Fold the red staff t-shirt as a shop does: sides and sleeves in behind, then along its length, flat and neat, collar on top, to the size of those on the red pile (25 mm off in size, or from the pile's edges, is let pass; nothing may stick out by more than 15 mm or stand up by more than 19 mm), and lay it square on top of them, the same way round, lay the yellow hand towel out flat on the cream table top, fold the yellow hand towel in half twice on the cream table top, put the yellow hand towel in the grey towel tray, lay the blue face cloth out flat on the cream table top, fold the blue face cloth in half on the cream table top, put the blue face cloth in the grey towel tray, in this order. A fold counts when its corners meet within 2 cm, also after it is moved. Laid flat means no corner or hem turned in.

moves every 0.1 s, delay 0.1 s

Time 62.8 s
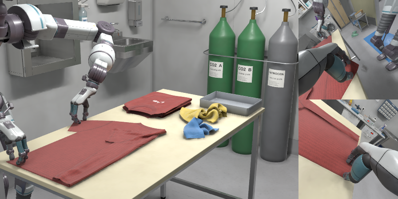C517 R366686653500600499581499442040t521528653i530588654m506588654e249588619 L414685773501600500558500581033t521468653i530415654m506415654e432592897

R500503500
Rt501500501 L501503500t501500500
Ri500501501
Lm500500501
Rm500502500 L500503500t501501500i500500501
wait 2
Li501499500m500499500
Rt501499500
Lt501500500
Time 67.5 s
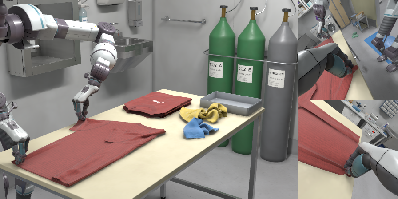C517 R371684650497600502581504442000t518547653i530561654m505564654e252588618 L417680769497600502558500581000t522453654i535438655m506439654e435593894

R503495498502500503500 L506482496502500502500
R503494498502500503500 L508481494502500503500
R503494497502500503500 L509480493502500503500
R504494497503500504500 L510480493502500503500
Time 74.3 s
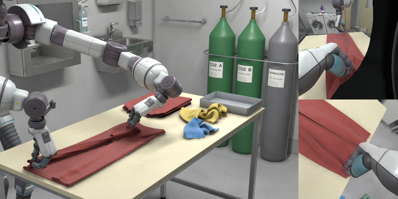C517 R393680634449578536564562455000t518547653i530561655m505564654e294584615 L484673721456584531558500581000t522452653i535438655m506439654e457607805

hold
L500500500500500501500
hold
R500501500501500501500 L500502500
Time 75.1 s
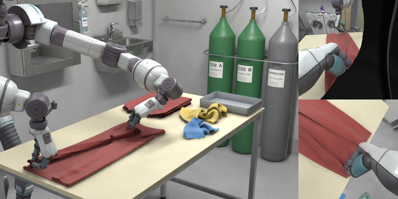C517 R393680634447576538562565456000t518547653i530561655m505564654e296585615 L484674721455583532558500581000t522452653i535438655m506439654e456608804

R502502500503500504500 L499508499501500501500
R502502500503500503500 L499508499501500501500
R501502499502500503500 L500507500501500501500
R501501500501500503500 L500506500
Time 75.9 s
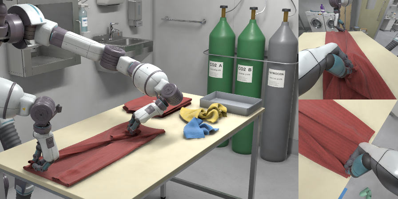C517 R393681634442569542556572459000t518547653i530561655m505564654e302587616 L484679721453582533558500581000t521452653i535438655m506439654e455611800

R500499499500500499500 L501500500500499499500
R501499499499500498500t506519493i499489495m501497498 L501499499500498498500t502480492i494511494m500503497
R501498499497500497500t504503498i499504499m501506500 L501498499499498496500t501496498i495497499m500493500
R501497500497500496500t504492500i499514501m500512500 L501498499498497495500t501507500i497488500m500488500
R501497500497500495500t504490501i499516501m500511500 L501498500498497495500t502510501i499485501m500487501e505494517
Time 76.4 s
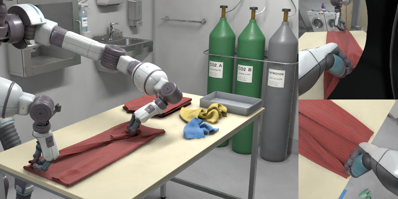C517 R394681634443572541558570458000t518548652i531563655m506567654e300586616 L484679720455583532557499582000t520451653i531435655m506436654e455610802

R501498500497499495500t503490502i499513500e492495498 L501499499499497495500t501511501i499489500
R501499498497499496500t500496500i500504499 L501499499499497496500t500504500i500497499m500496500
R501499499498500497500t500499500 L501499499498498497500
Ri500498500 L501500500499499498500i500502500
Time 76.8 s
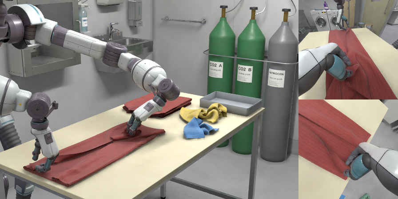C517 R394680633448577537563564455020t522538653i529579655m506578654e297584615 L485679720460587529553496585018t521461653i530422655m506423654e457608809

Ri500499500
Lt500497500
Lt500494499i500502499m500501500
Lt501491498i500504498m500503499
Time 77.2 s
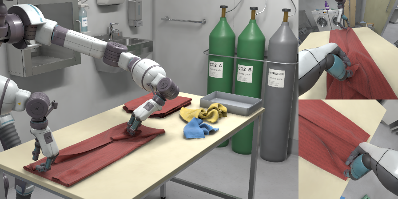C517 R395680633449578536564562455019t522538653i530577654m506578654e296584615 L485679720461588528552496585016t522460653i530424655m506423654e457608810

Lt500494499i500503499
Lt500498500i500501500m500501500
Lt500502501i500499501
hold
R500500500499500499500 Lt500502500
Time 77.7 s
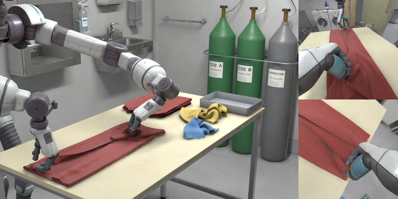C517 R395680633449578536564562455019t522538653i530577654m506578654e296584615 L485679720461588528552496585008t522454652i530426654m506425654e457608810

R499499500498500498500 L499500500499501499500t499504500i500498500m500499500
R498498501498500497500 L498499501498501498500t499508501i500495501m500496501
R497498502496500494500 L497499502498501498500t499510501i500493501m500494501
R497497503494500491500 L496500502497502498500
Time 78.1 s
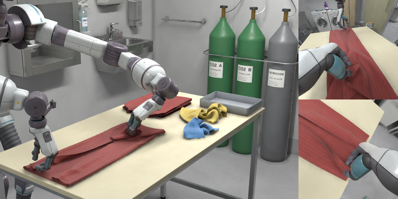C517 R394680634454582533567557452019t522538653i530577654m506578654e292584615 L485679720464589526553497585019t521461653i530421655m506422655e457608813

R495497503492500489500 L496500502497503497500t500504500
R494497503491500488500 L496500503496503497500
R494497504491500488500 L496500503496503497500
R494498505491500487500e475498500 L496500504496503497500
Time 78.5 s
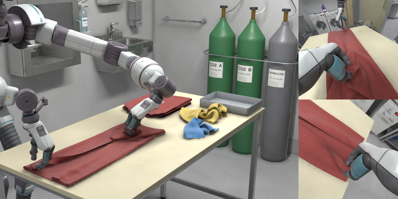C517 R393679634467591523574541447019t522538653i530577654m506578654e284583614 L483679721468592523556498583026t521465653i530419655m506419655e457608816

R495499504491500487500 L496500503496503496500
R494499504492500488500 L495500503496503496500
R494500504492500488500 L495500503496503497500
R494502504491500488500 L496500503496502497500
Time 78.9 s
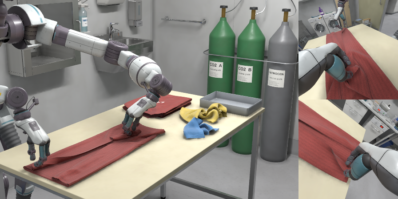C517 R391678636485598511580519443019t522538653i530577654m506578654e273584615 L482679722475595519560500580026t521465653i530419655m506419655e457608822

R494504504491500488500 L496500503496502497500
R494505505491500487500 L496500503496503497500
R494506505491500487500 L496500503497503497500
R494506504492500489500 L497501502497502498500
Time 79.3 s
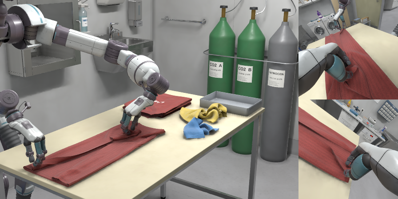C517 R390680637504600497581495442019t522538653i530577654m506578654e264588616 L480679723480597515563501578026t521465653i530419655m506419655e457609827

R496505503495500492500 L498500502497502498500
R498503502497500495500e495502501 L498501502
R499501501498500497500
hold
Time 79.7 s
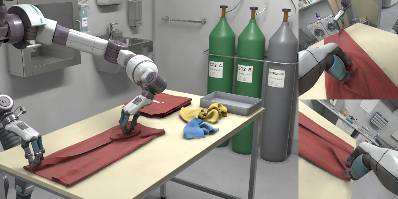C517 R389681638514598490580482443019t522538653i530577654m506578654e259591617 L479679724483598512565502576026t521465653i530419655m506419655e457609830

hold
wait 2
R502501498 Lt500498500i500503499m500502499
R505501496 Lt500495500i500507499m500506499
R509502494499500499500 Li500506500m500505500
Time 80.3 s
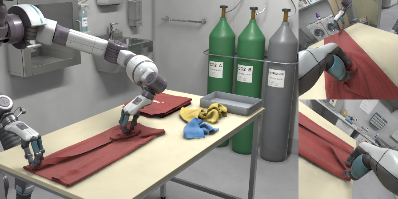C517 R389681638515598489580482443019t522538653i530577654m506578654e259591617 L479679724483598512565502576025t521465653i530420655m506420655e457609830

R511503492 Lt500496500m500504500
R512503490499500499500 Lt500496500i500504500m500504500
R513502490 Lt500496500i500505500m500505500
R513501490 Lt500496500i500505500m500505500
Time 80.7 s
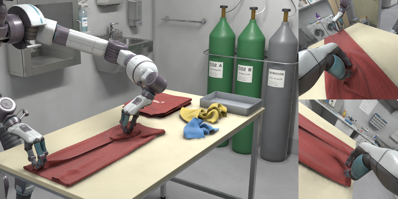C517 R393682634516598488580480443019t522538653i530577654m506578654e262592617 L479679724483598512565502576013t521459653i530426655m506426654e457609830

R513500491 Lt500496500i500505500m500505500
R514500490e512498498 Lt500496500i500506500m500505500
R515500490 Lt500496500i500506500m500505500
R515499489 Lt500496500i500506499m500505500
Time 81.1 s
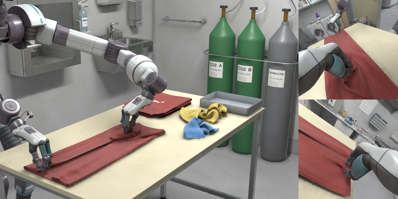C517 R400683629516598488580480443019t522538653i530577654m506578654e268592616 L479679724483598512565502576001t521454653i530433655m506433655e457609830

R514500490 Lt500495500i500506499m500505500
R514500490 Lt500497499i500504499m500503499
R512500491 Lt501487496i499510497m500504498
R510500493 Lt502476492i499516494m500508496
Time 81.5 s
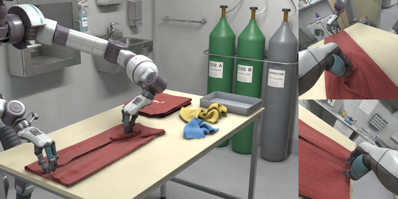C517 R406683625516598488580480443019t522538653i530577654m506578654e272593616 L479679724483598512565502576000t521455654i530435655m506436655e457609830

R508499494 Lt503468488i499521491m501510495
R506494497500500501500e506494499
R506489499501500502500e506490498 Li499521491
R507480499503500503500e507486498
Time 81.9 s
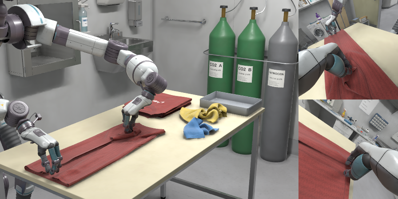C517 R409682623515598488580481443019t522538653i530577654m506578654e275592616 L479679724483598512565502576000t520454654i527436655m506438654e457609830

R507475501504500505500e508483497
R508467501504500506500e509480497
R507467503505500507500e511481498 Lt504471488m500509495
R508467502504500506500e510479498
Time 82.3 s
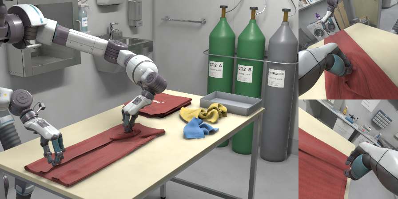C517 R412672623509599493581489442019t522538653i530577654m506578654e278585614 L479679724483598512565502576000t521452654i532439654m507437654e457609830

R507471502504500506500
R504479502503500505500
R503484502502500503500
R502493501
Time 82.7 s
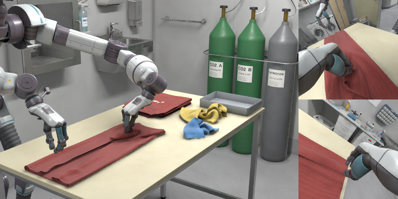C517 R414659625501600499581499442019t522538653i530577654m506578654e282578614 L479679724483598512565502576000t521451654i532440654m506437654e457609830

R501497500
hold
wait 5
R500500501 L501496500499499499500
R500499502 L501490501499499498500e502492508
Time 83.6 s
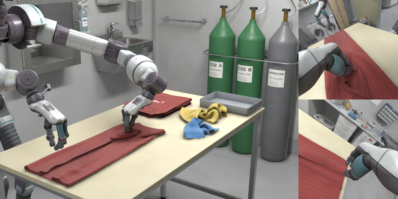C517 R415657625500600500581500442019t522538653i530577654m506578654e283577614 L479679724483598512565502576000t520451654i532440654m506437654e457609830

R500498504500499500500 L501483502498498497500e502488512
R499497506 L501479502498496496500
R499496509500499500500 L502475503498496496500
R498496510 L501473503497496496500
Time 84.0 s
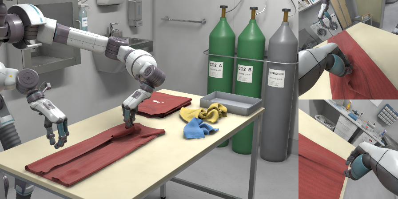C517 R414656628500600500582500443019t522538653i530577654m506578654e283577614 L480670724488599509561500579000t520451654i532440654m506437654e457604837

R499494511500498500500 L502473503497497496500
R499493513 L501475502498498496500
R499493514501498500500 L499477503498499497500e501488511
R499493514501498500500 L497478503498500498500e501488511
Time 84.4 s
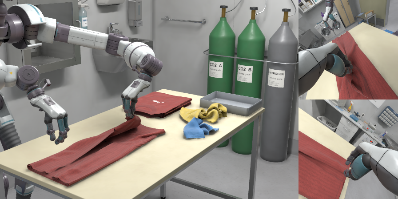C517 R414654632500600500583500444019t522538653i530577654m506578654e283576614 L481660725494600505558500581000t520451654i532440654m506437654e457600842

R498492515500498500500 L496479505498500498500e500490513
R498492517500497500500 L493479507498500498500
R499491517500497500500 L491478509498500498500
R498491517500498500500e502493500 L489480509498500498500
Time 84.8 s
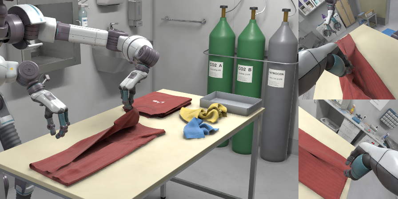C517 R413651639500600500585500448019t522538653i530577654m506578654e283576614 L478651727497600502558500581000t520451653i532440654m506437654e457596847

R498491517500498500500 L489482510499500498500
R499491517500497500500 L488482510499500499500
R498493517 L487486510499500499500
R498492517501498501500 L488488509
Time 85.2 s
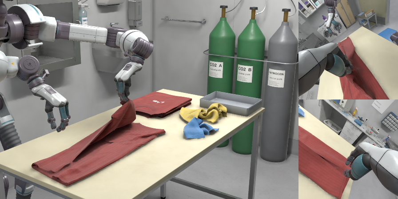C517 R412647646500600500587500451019t522538653i530577654m506578654e283574614 L473643732500600500558500581000t520451653i532440654m506437654e456592855

R499492516501498501500 L487490510
R499492515500498500500 L485491511
R499493514500498500500 L482492513e495493516
R498493513500498500500 L480493514e494492518
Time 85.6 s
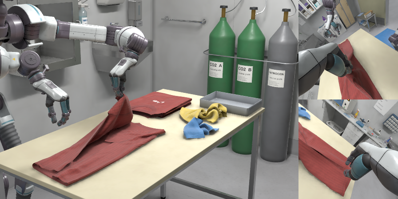C517 R412643653500600500588500453019t522538653i530577654m506578654e285573614 L467639736501600500558500581000t520451653i532440654m506437654e454591861

R498494512500498500500 L480493515
R499495510500498500500 L480494515
R499496508 L482495514
R499497507500499500500 L484496511
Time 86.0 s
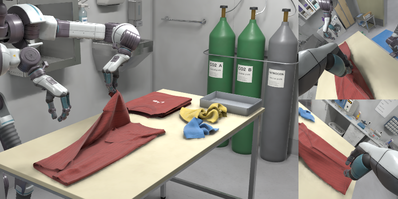C517 R411641658500600500590500456019t522538653i530577654m506578654e286572614 L458636743501600499558500581000t520451653i532440654m506437654e451588869

R500498505 L488497508
R500499503 L492499505
L497500503
hold
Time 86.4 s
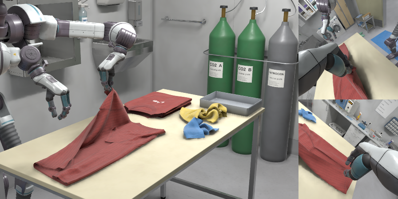C517 R411640660500600500590500456019t522538653i530577654m506578654e286571614 L453635746501600499558500581000t520451653i532440654m506437654e449587874

hold
L500500500
R500499500
hold
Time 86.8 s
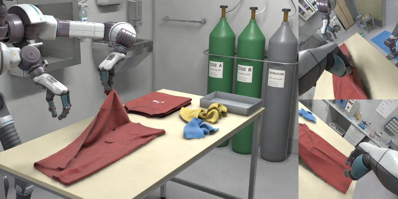C517 R411640660500600500590500456019t522538653i530577654m506578654e286572614 L454635746500600500558500581000t520451653i532440654m506437654e449587874

hold
R501506497t500497500i500503500m500503500
R501512493500501500500i500504500e500502500
R501517489500502500500
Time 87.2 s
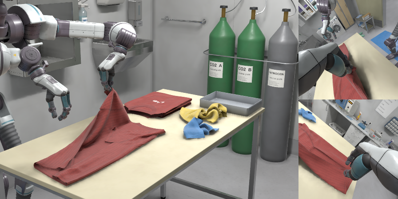C517 R411642659500600500590500456023t522536653i530580654m506580654e286572614 L454635746500600500558500581000t520451653i532440654m506437654e449587874

R502519487500503500500
R502522485500503500500t500499500
R503524484500503500500
R502526483500503500500e499508500
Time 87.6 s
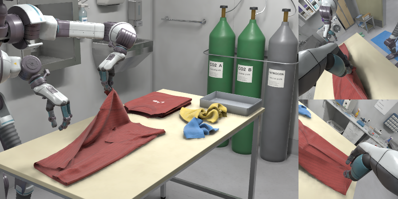C517 R412652652500600500588501452026t522535653i530581654m506581654e286576614 L454635746500600500558500581000t520451653i532440654m506437654e449587874

R502527482500504500500
R502527482500504500500
R503528483500504499500
R503526483499503499500
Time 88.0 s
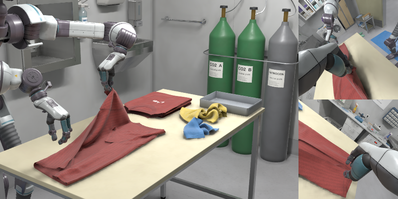C517 R413662645499600501585501448026t522535653i530581654m506581654e287579614 L454635746500600500558500581000t520451653i532440654m506437654e449587874

R502525484499503500500
R502523485500503500500e503507501
R502520486500503499500e503505501
R501517489
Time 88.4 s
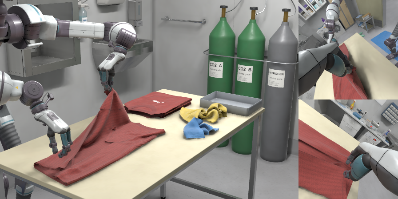C517 R414672639500600501583501444026t522535653i530581654m506581654e288584615 L454635746500600500558500581000t520451653i532440654m506437654e449587874

R500514491500502500500
R501507495
hold
hold
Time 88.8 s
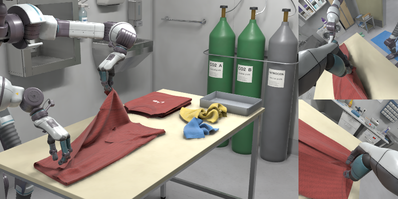C517 R415677636500600501581501442026t522535653i530581654m506581654e288586615 L454635746500600500558500581000t520451653i532440654m506437654e449587874

hold
hold
R500502501
R501505502
R501508503
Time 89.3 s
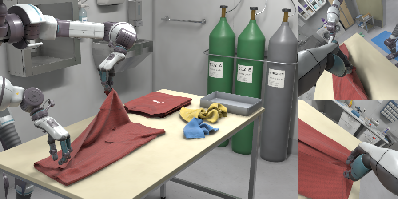C517 R414678636500600501581500442026t522535653i530581654m506581654e288587615 L454635746500600500558500581000t520451653i532440654m506437654e449587874

R501509503499500500500
R501509504
R501509504
R501508503
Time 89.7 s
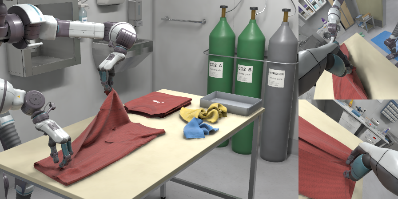C517 R415681637500600500581500442026t522535653i530581654m506581654e290589615 L454635746500600500558500581000t520451653i532440654m506437654e449587874

R501507502
hold
hold
hold
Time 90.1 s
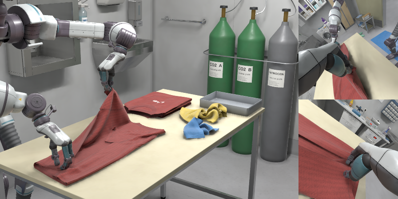C517 R415684638500600500581500442026t522535653i530581654m506581654e291591616 L454635746500600500558500581000t520451653i532440654m506437654e449587874

R499500501t500501500i500499500m500499500
Rt500505500i500496500m500496500
hold
R499500500t500505500i500495500m500496500
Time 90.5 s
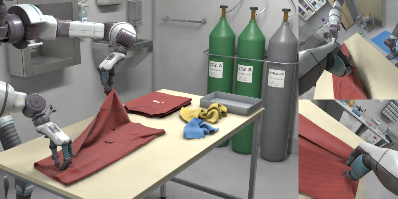C517 R415684638500600500581500442021t522537653i530579655m506578654e291591616 L454635746500600500558500581000t520451653i532440654m506437654e449587874

R499500501t500504500i500495500m500496500
R499500501t500504500i500495500m500496500
R499500501t500504500i500495500m500496500
Rt500504500i500495500m500495500
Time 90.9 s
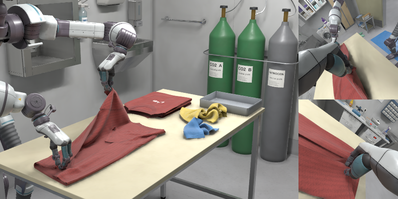C517 R415684639500600500581500442010t522543653i530573655m506573654e291591616 L454635746500600500558500581000t520451653i532440654m506437654e449587874

R499500501t499504500i500495500m500495500
Rt499505500i500495500m500495500
R499500500t500505500i500494500m500495500
Rt500505500i500494500m500495500
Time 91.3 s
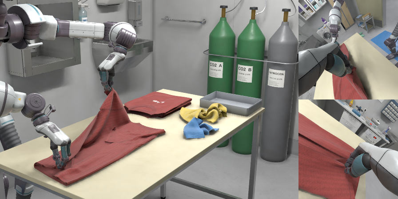C517 R414684639500600500581500442000t521548653i530567655m506567654e290591616 L454635746500600500558500581000t520451653i532440654m506437654e449587874

Rt500505500i500494499m500495500
Rt500506500m500495500
Rt501511496i500491497m500497498
Rt503522492i499485494m501494497
